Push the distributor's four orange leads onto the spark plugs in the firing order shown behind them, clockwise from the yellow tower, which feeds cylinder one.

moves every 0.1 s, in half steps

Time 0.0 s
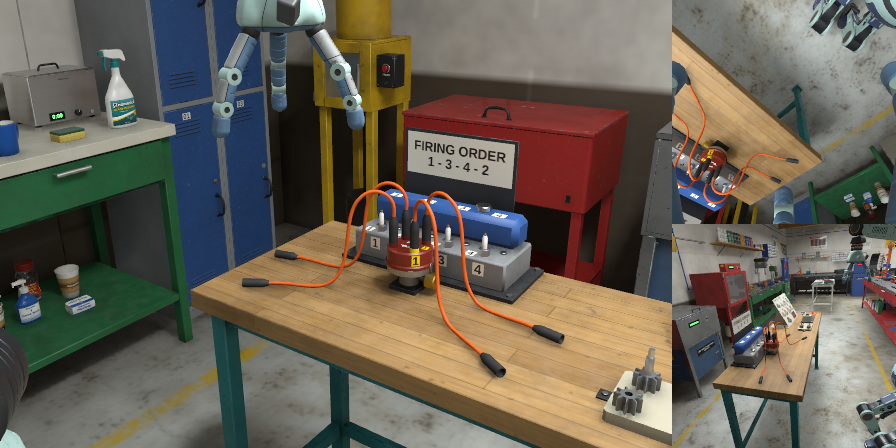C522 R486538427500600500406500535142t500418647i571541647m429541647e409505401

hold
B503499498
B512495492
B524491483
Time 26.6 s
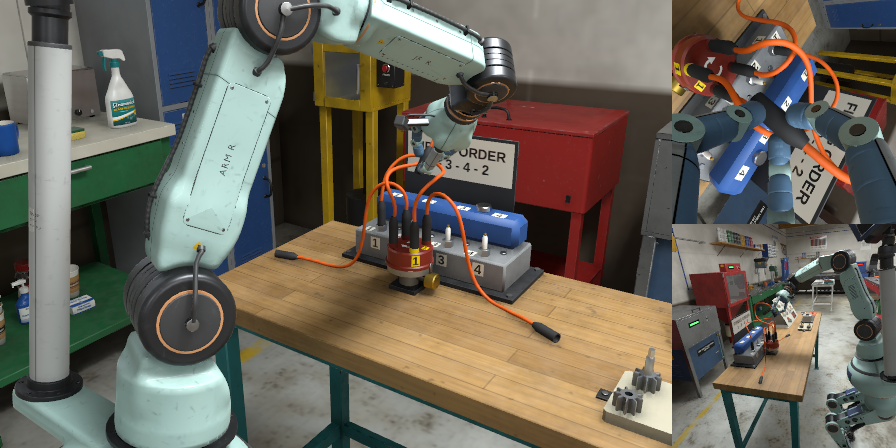C522 R540579531476568569535440572019t500476646i513503647m485504648e483513453

R572542543534446455500
R558562550532448460500
R540582553527456470500
R519590548518468485500
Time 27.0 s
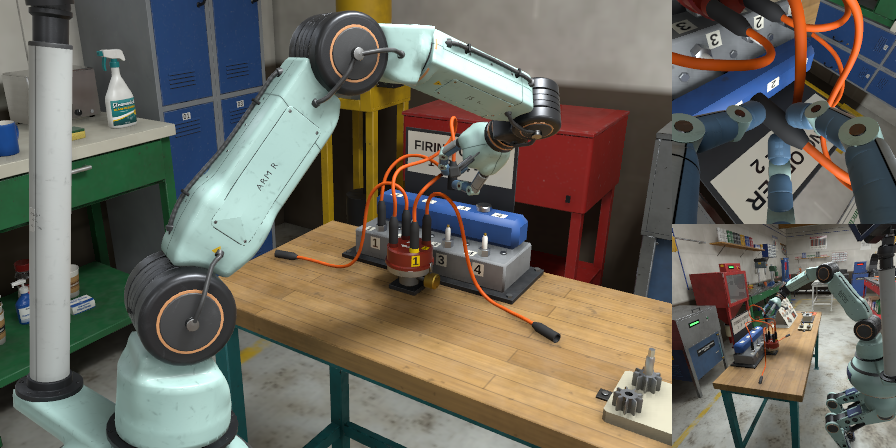C522 R556592542465559573481420556020t500476647i513503647m485504648e503528462

R504582539510478494500
R501566530506488498500
R500546517504494500500
R499528509
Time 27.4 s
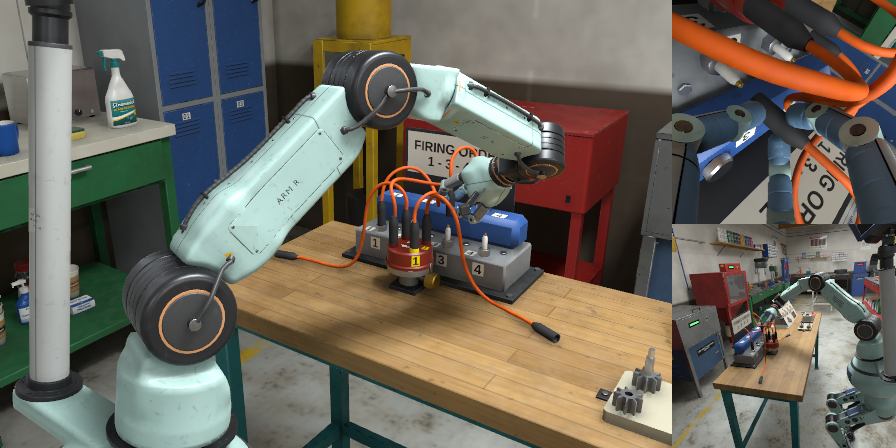C522 R556607549457556571473417549020t500476647i513503647m485504648e511539468

R500514504500500500500
hold
hold
R498508501503500503500
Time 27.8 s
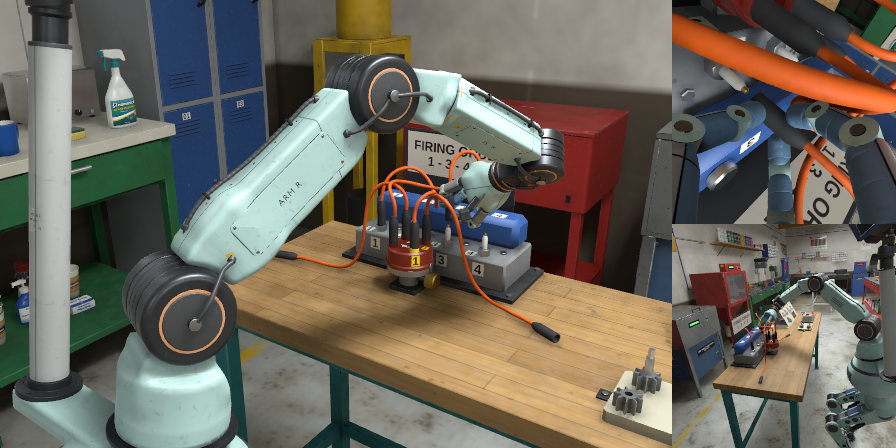C522 R556608549457556571473417549020t500476647i513503647m485504648e512540469

R499514503504500505500
R501518502503502503500
R500516500
R500516500
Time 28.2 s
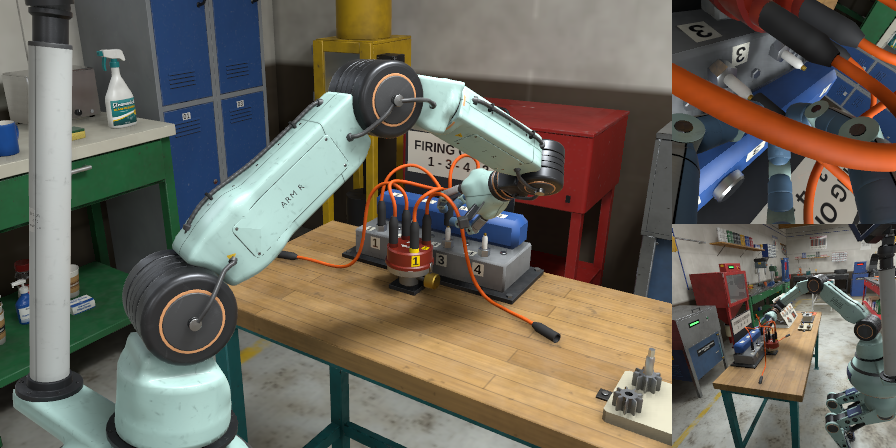C522 R556611550456553572475415547020t500476647i513503647m485504648e513541469

R500518500
R500520500
R500520500
R500522500
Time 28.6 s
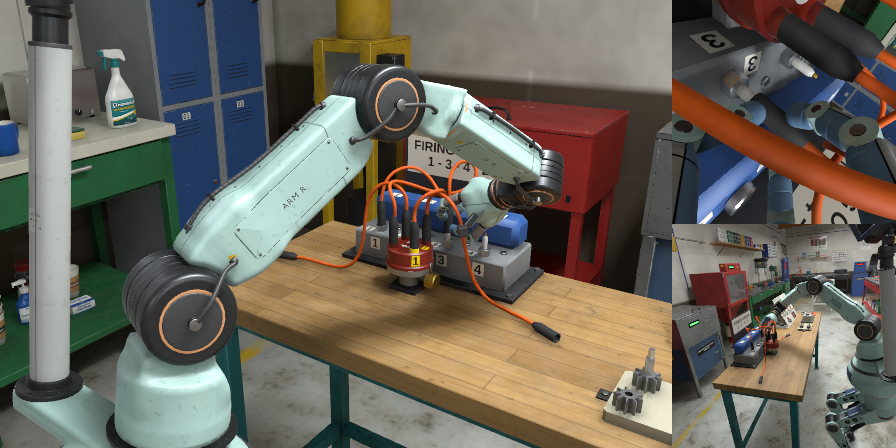C522 R556616550456553573475415547020t500476647i513503647m485504648e514543470

R500524500
R502522499
R502518499
R499512498500500500500
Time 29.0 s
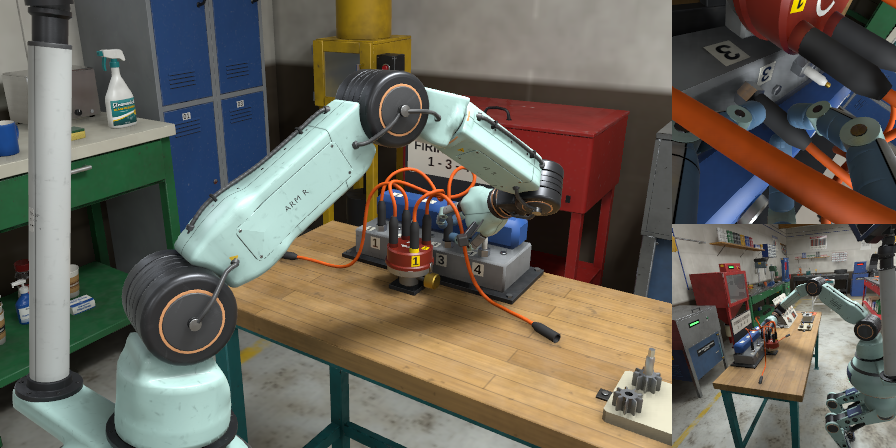C522 R556620549456553573475415547020t500476647i514505647m485506648e515545470

hold
hold
R501506502
Ri488497495m513495494
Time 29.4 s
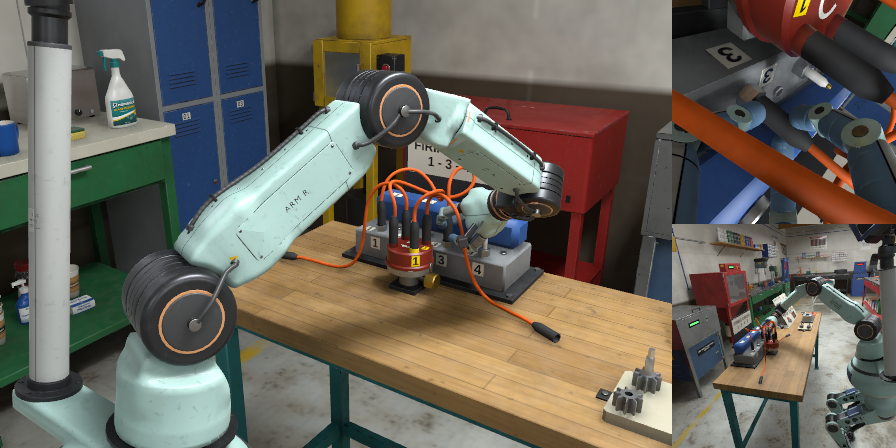C522 R556620549456553573475415546021t500476647i513506647m485507648e516545470

R500504500i496499498m504498498
R500500500497500499500t500499500i501500500m499501500
R499498503486500492500t500496500i503501500m497501500
R498496505470500484500t500494500i504502500m496502500
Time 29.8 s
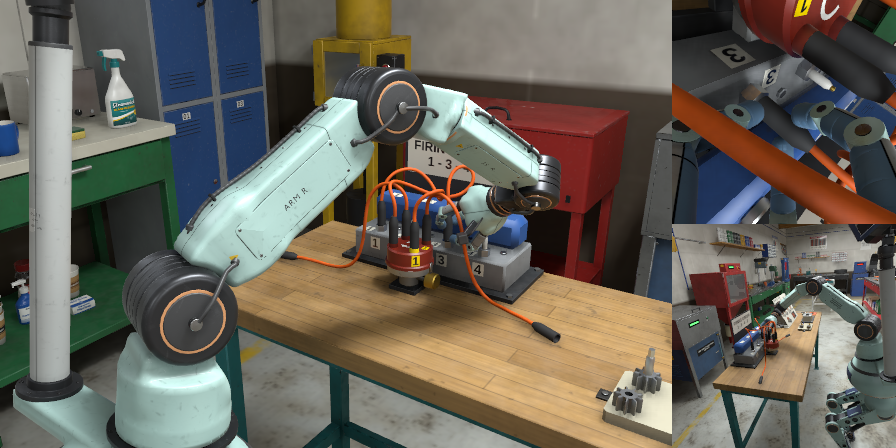C522 R556620549457557570473418550025t500474647i515506647m483508649e514544470

R494490507450498470500t500496500i510508499m491506498
R491484510432498458500t500501500i508507499m494505498
R492476514421498451500t500503500i505505500
R493474516420498449500m500501499
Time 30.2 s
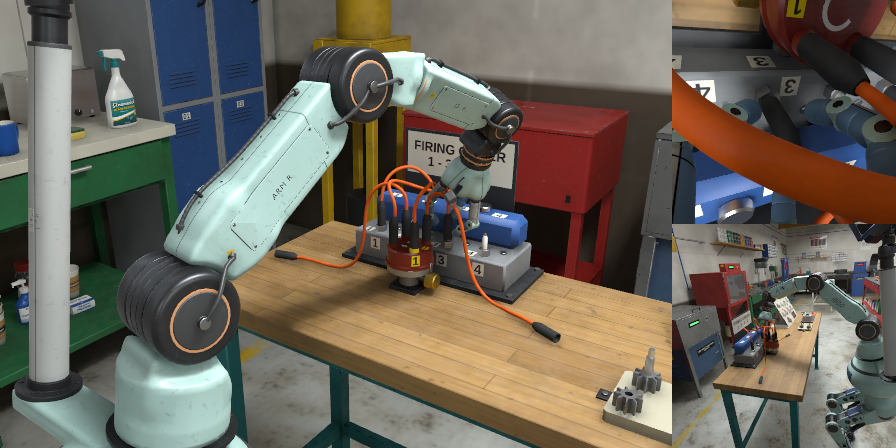C522 R555618550478591534454459579038t500472647i523513646m476513647e504538477

R497480514437500458500m501500500
R497486510456502470500
R500494504476502483500
Ri499500499
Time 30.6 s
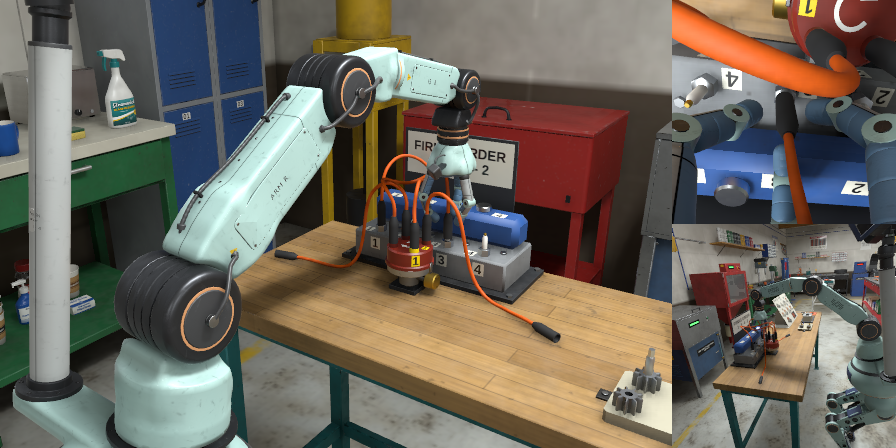C522 R555615551501600501450499586037t500474647i523513647m477513647e498541486

hold
hold
R498500501
hold
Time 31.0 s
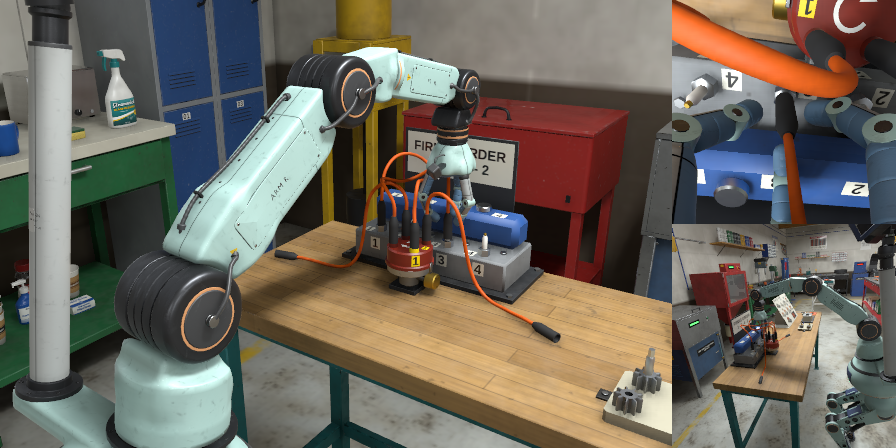C522 R555615551500600501450500586036t500474647i522513646m477513647e498541486

R498502501
Ri500501501
hold
hold
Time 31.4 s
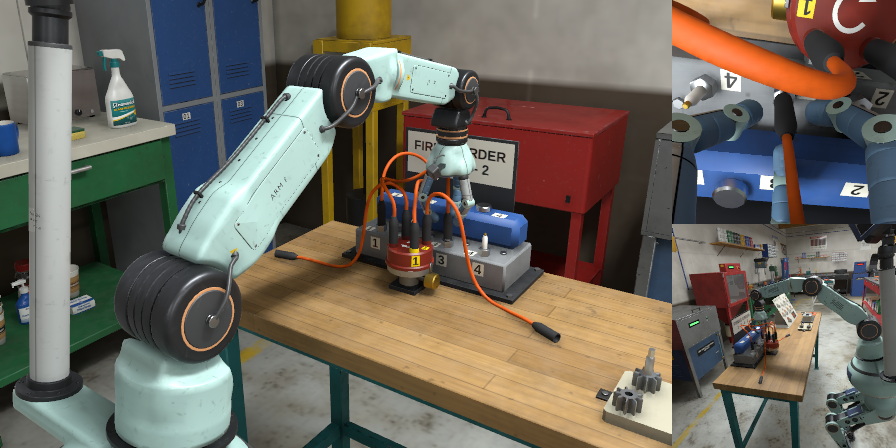C522 R555615551500600501449500586037t500474647i523513647m477513647e498541486

hold
R498500501t500505500i495497500m505497500
R498498501
R499498503t500505500i495497500m505497500
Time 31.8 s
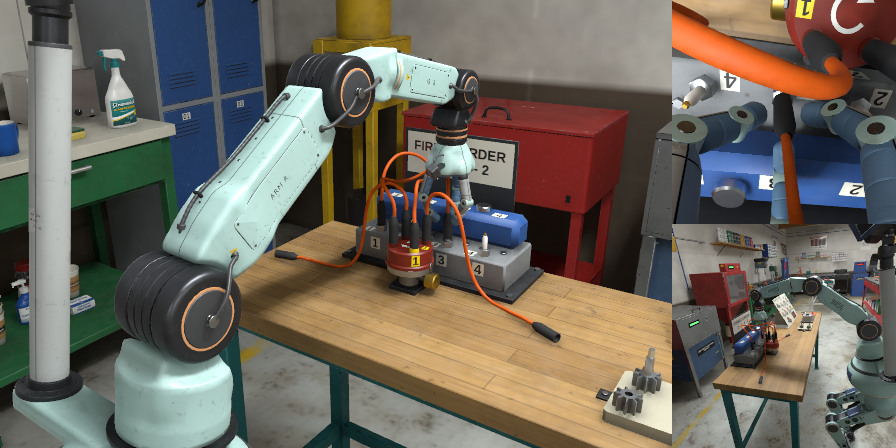C522 R555615551500600501449500586028t500478647i519511647m481511647e498541486

R499498503t500505500i495497500m505497500
Rt500505500i495497500m505497500
Rt500505500i495497500m505497500
Rt500505500i495497500m505497500
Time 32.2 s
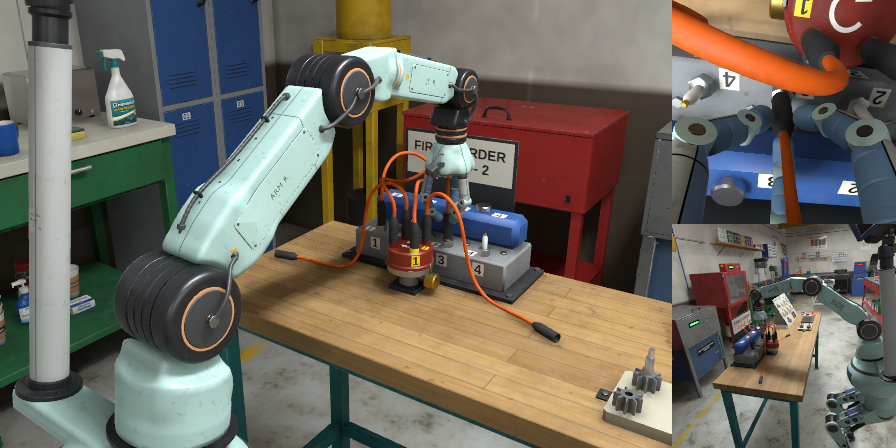C522 R555615552500600501449500586017t500483647i514508647m486508647e498541486

Rt500505500i495497500m505497500
Rt500505500i494497499m501500499
R500502500t500506497i491495495m509495495
R502506499498500501500t500517491i478487486m522487486
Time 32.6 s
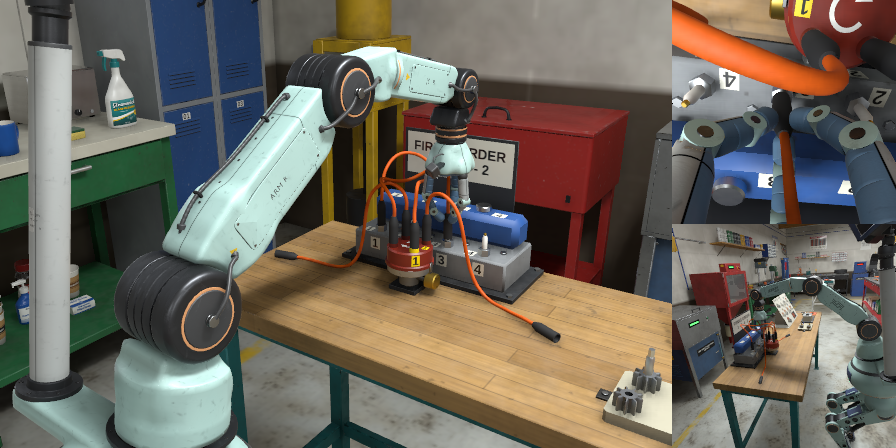C522 R555615551500600501449500586011t500486647i511507647m487507647e498541486

R502512499t500525484i469482474m532481475
R501514497t500526483i467481472m534480473
R501520497m533481473
R500526500
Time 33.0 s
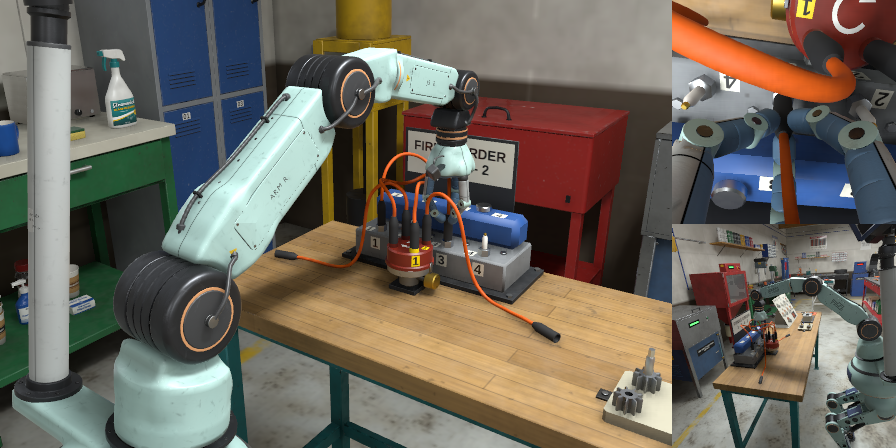C522 R555616551501600501449499586009t500488646i510506646m489507646e498542486

R500530500
R500536500
R500538500
hold
R500538500
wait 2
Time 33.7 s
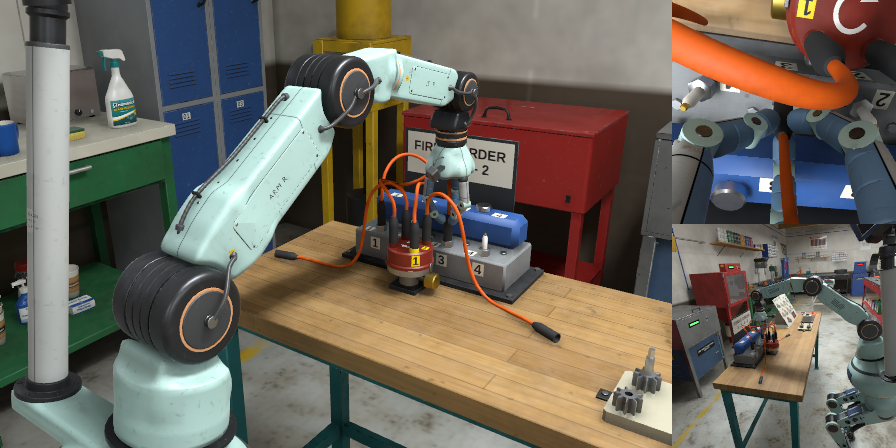C522 R555616551501600502449499586009t500488646i510506646m488507646e498541486

R500522500t500522487i472484478m530483478
R500506500t500507494i487493490m514492490
R500496500t500490500i507504499m495503499
R497484499t500485501i514508500m487507500
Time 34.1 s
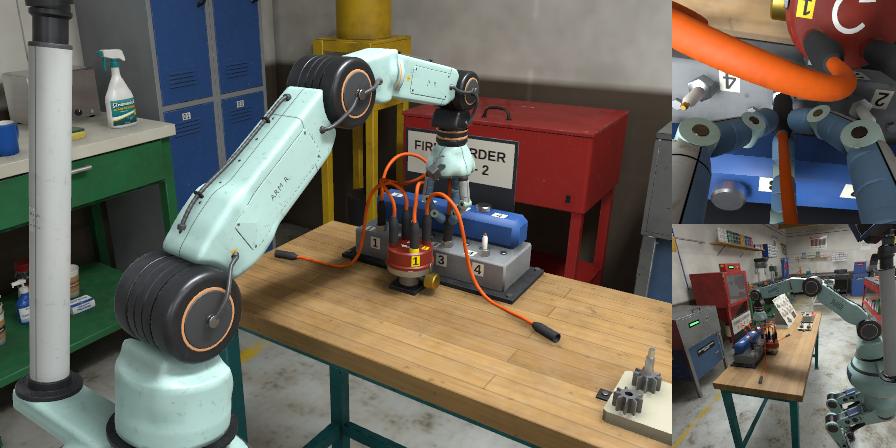C522 R555616551500600500449500586011t500486645i511506645m488507646e498542486

R497468497501502497500t500483502i516510501m485509501
R496456495505504496500t500491501i515509501m489506501
R496432489509512496500i510506500m496503500
R491408478514524497500t500501500i506504500
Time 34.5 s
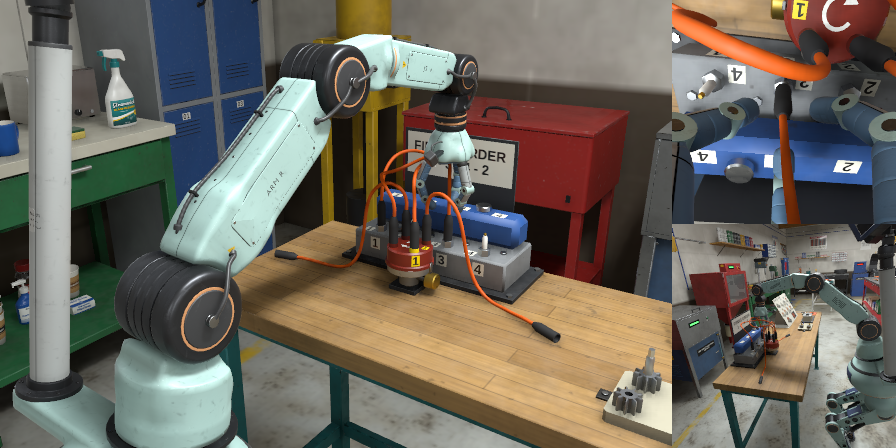C522 R554606550502600504453497588044t500471647i528515646m475515646e495536482

R485398461514536499500i503503501m501500500
R478402442514546503500i501502501
R467418427512558508500i499501501
R457436416512566515500i498500500
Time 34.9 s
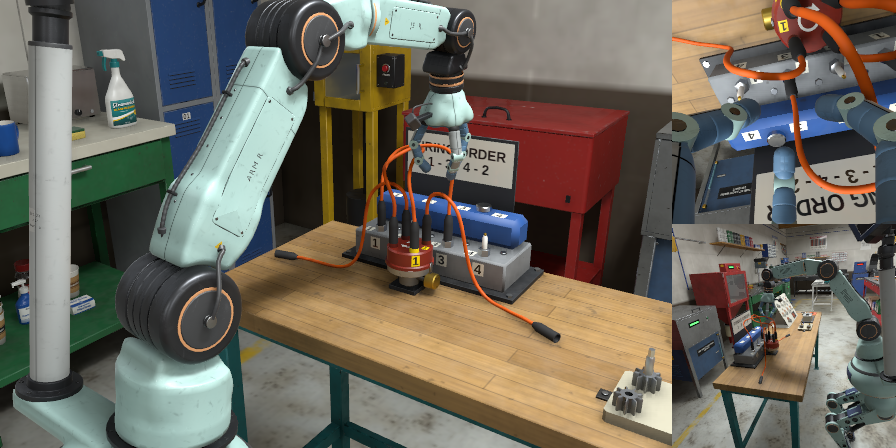C522 R549585538505599514486486598045t500472647i530518647m475515646e485520468

R440454422512572521500i497498500
R423468440512576525500i496497500
R405484477512572530500
R395496511510564532500
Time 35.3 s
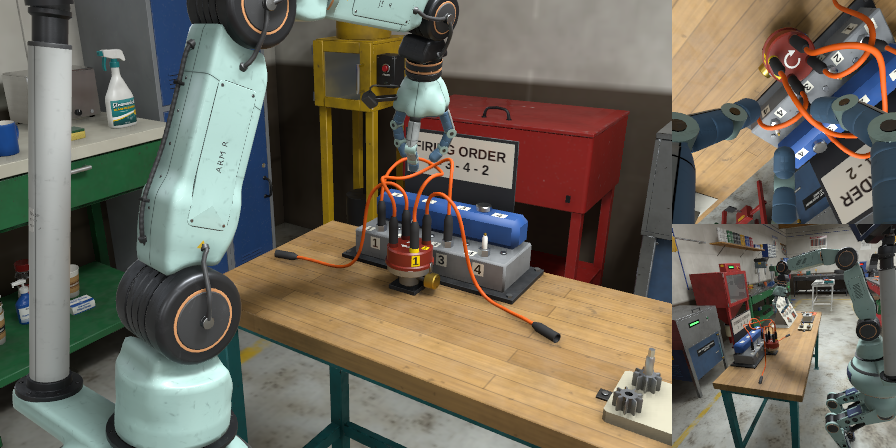C522 R533578526498597524542479588042t500472647i526515647m476514646e471509453

R395506539509554535500
R401514554507546534500
R409524563502540533500
R414530572499536537500
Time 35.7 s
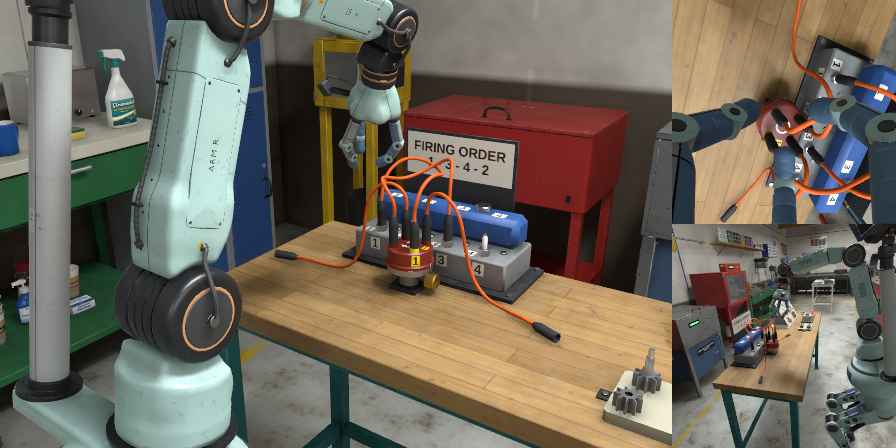C522 R510580537485594532576490565041t500472647i525515647m476514646e466508450

R419538574495534536500
R425544576492536535500
R427554578488540537500
R432564578485540538500
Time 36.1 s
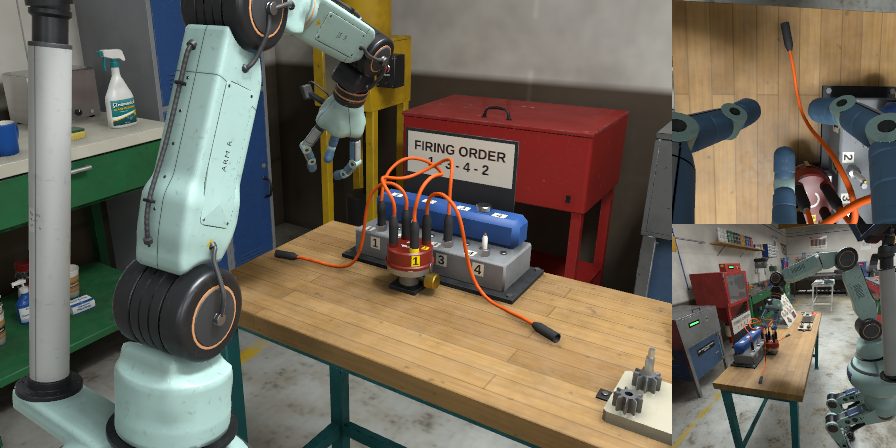C522 R493590553470590532590516540041t500472647i525515647m476514646e470511460

R443574574482540537500
R451584566479542534500
R459594561476542531500
R465602554473542530500
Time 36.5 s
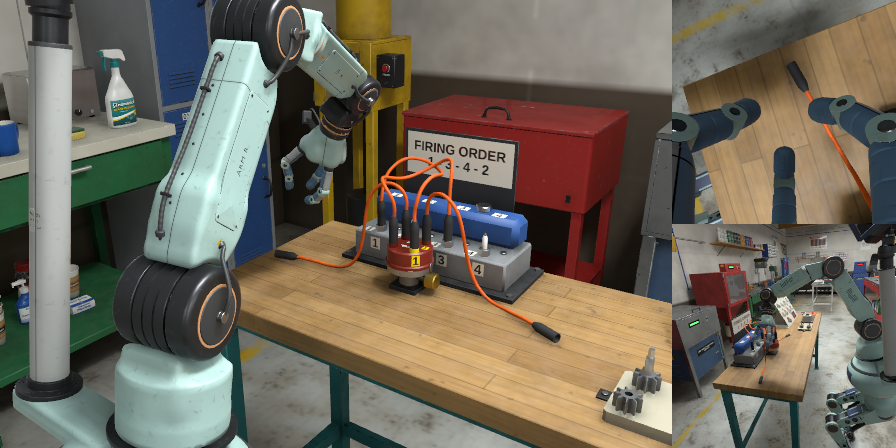C522 R482607568457585530590543505041t500472647i525515647m476514646e475521476

R474606544474540527500
R483604533475534523500
R489592521479526517500
R494578513484520513500
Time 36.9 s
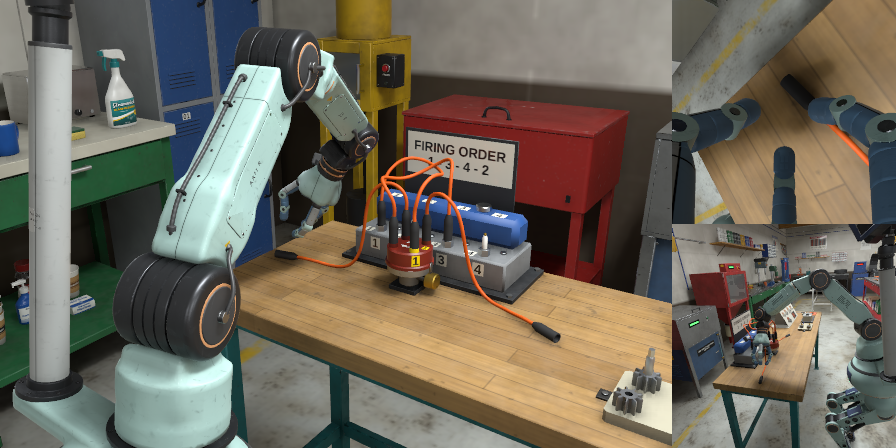C522 R477627574450583525580555476041t500472647i525515647m476514646e480533490

R498552505490514508500
R498530501495506504500
R500514500496502501500
R500504500
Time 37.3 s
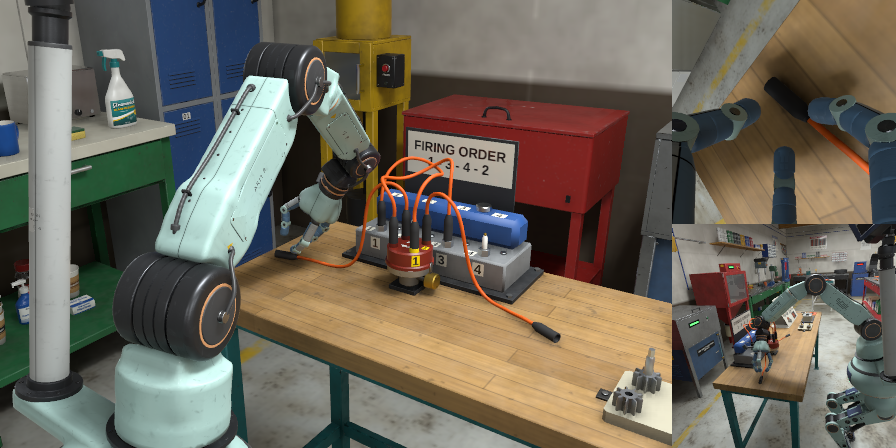C522 R477637576448582524574557465041t500472647i525515647m476514646e481538494

hold
hold
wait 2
R502500499
hold
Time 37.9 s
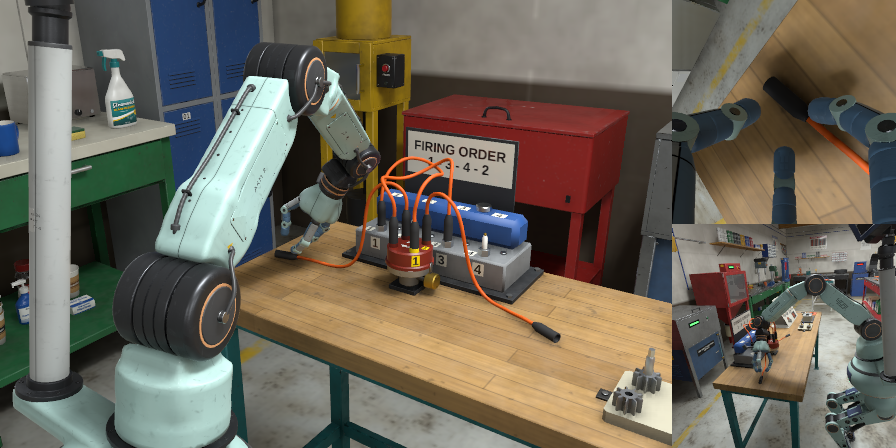C522 R477637576448582524574557465041t500472647i525515647m476514646e481538494

hold
hold
R490516506502502499500t500504500i496497500m503498500
R480532510
R478534509502502499500t500501500i498499499m500499500
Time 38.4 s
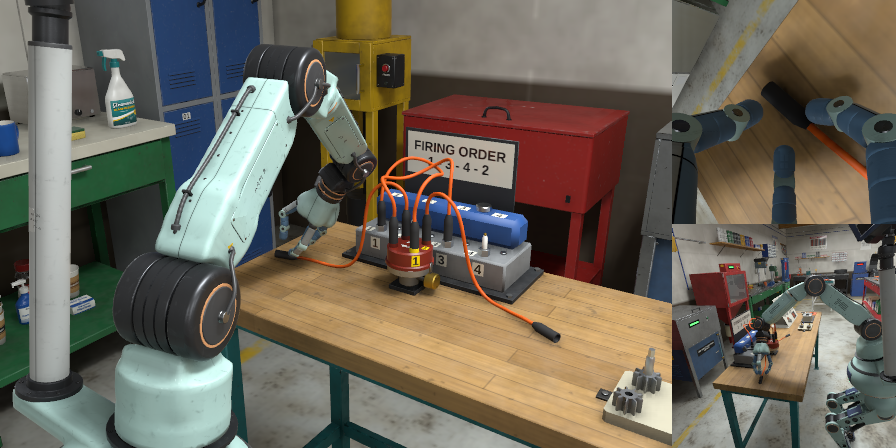C522 R475640577448582525574557465036t500475647i523513647m477513646e481539495

R481528507t500512495i485492493m514492494
R487520505t500501500i499500500m502499500
R491516505t500510496i488493495m512493495
Rt500495502i506503503m495503503
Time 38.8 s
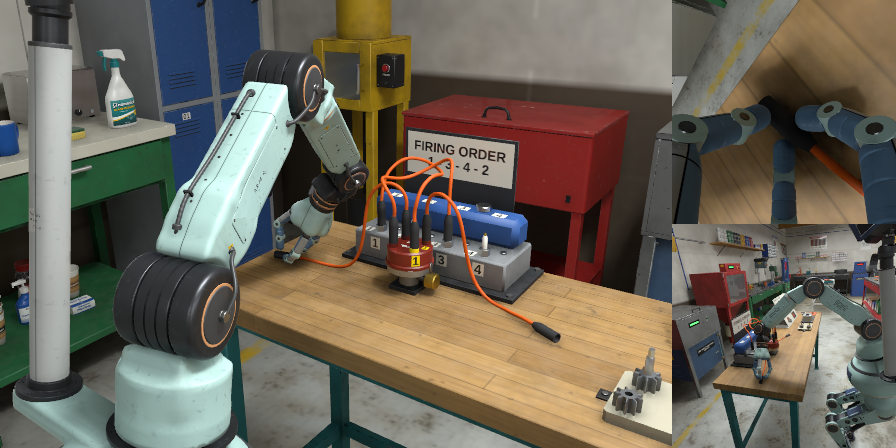C522 R472645578448582525574557465022t500480645i516509644m484509644e480541497

R498502501i505503502
Ri507505503m494505503
hold
Ri490495501m509495501
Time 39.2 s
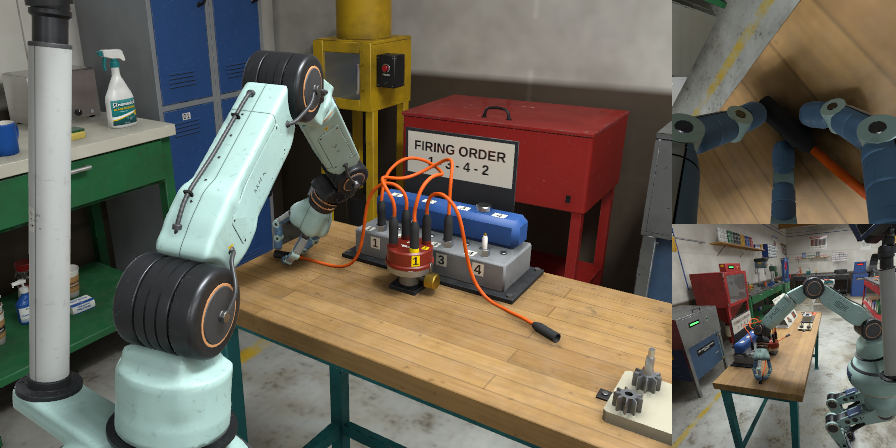C522 R471645578449582526574557465029t500476646i520511646m481511646e480541497

Ri486493501m514493501
Rm513494500
Ri492499500m508499500
Ri492503499m508502499
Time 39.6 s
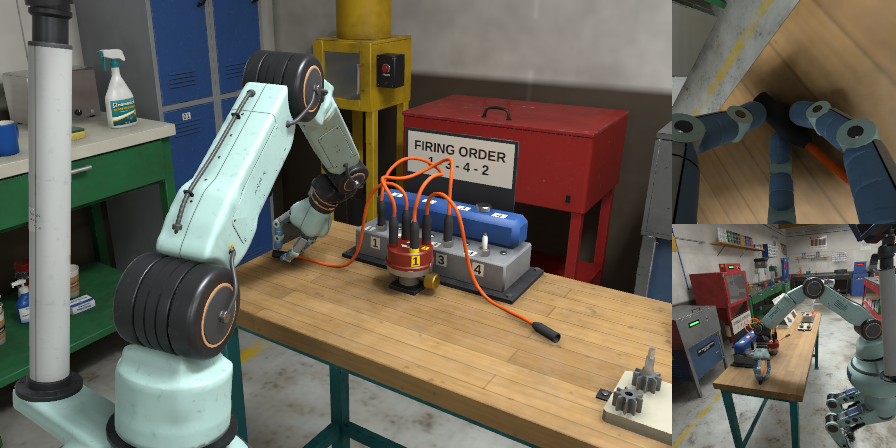C522 R472645578449582526574557465021t500476646i515505650m485505650e480541497

hold
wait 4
Ri483494490m516494490
Rm517494489
Rm516494490
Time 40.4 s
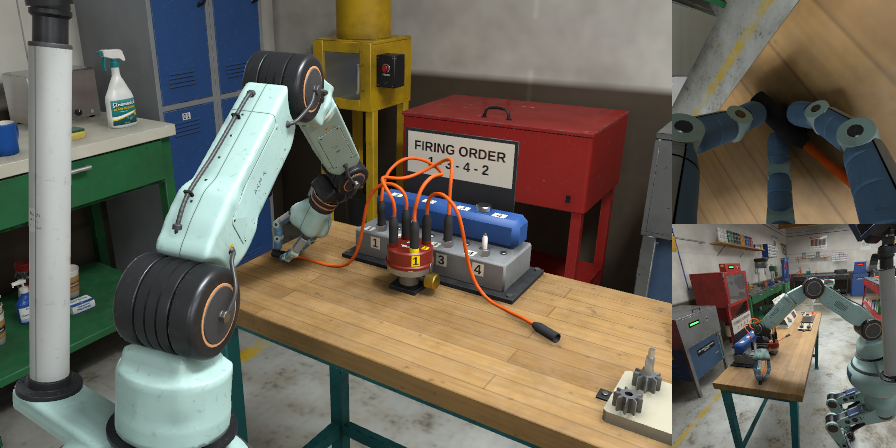C522 R471645578448582525574557465019t500476646i514503648m486502648e480541497

Ri484498492m516498492
hold
Rm515500494
hold
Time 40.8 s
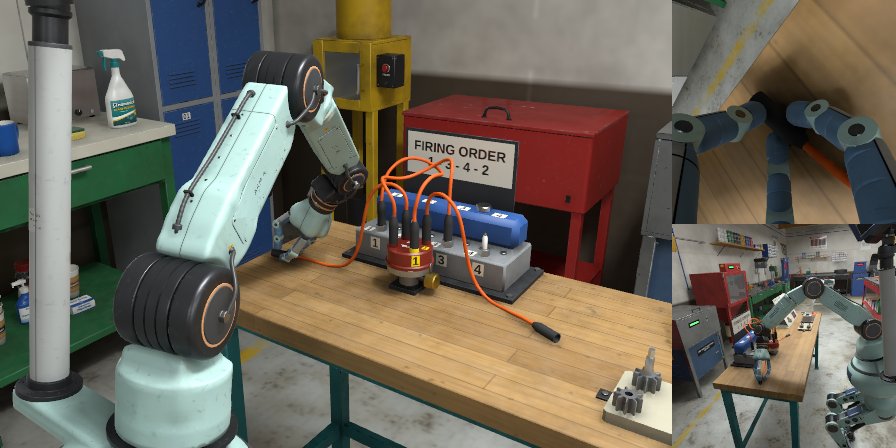C522 R471645578449582525574557465019t500476646i514503648m486502647e480541497

hold
hold
R502482499504498499500
R504460499507496497500
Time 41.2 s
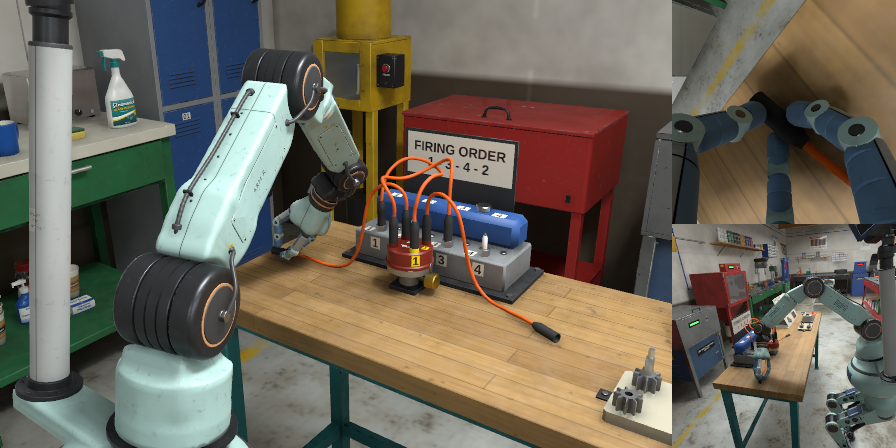C522 R472642578449582527575558466019t500476646i514503648m486503647e480540497

R513430495515492494500
R526406490522488491500
R542392486527484487500
R553396482531482486500
